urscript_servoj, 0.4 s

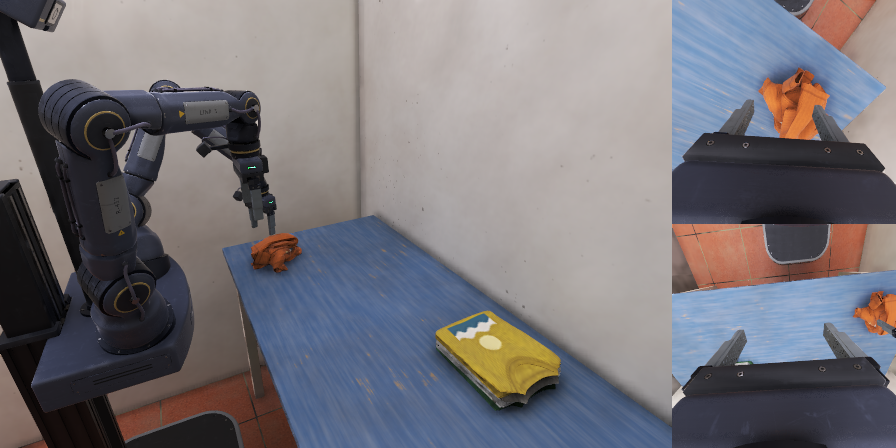R joints -25 8 7 98 -18 85 35, 359 -118 395, 0 0 -100, 0 100 0, 110. L joints -6 29 -11 105 -21 47 37, 447 245 168, -1 0 -100, -43 90 1, 83. Torso joints 573. Base. Camera 210 -984 731, 35 84 -42, 92 -40 -4
servoj([-0.4422, 0.1406, 0.1151, 1.7109, -0.3124, 1.4871, 0.6148]) # right
rq_move(0) # right
servoj([-0.1020, 0.5096, -0.1881, 1.8391, -0.3635, 0.8164, 0.6415]) # left
rq_move(63) # left
set_torso([0.573])
set_base([0.000, 0.000, 0.0000])

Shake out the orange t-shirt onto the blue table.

servoj([-0.1590, 0.5957, -0.2590, 1.8176, -0.3020, 0.7499, 0.9309]) # left
set_base([0.000, 0.000, -0.0003])
